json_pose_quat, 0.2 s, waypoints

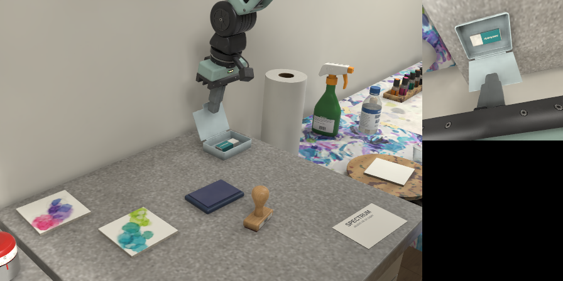R 832 -86 95, 22 0 -97, 0 100 0, 0. Camera 130 665 515, 61 -65 -44, -72 -69 2
{"arm": {"position": [0.832, -0.086, 0.095], "rotation": [0.112, 0.000, 0.994, -0.001], "gripper": 0.000}}

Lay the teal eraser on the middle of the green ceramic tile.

{"arm": {"position": [0.813, -0.086, 0.093], "rotation": [0.037, 0.000, 0.999, -0.001]}}
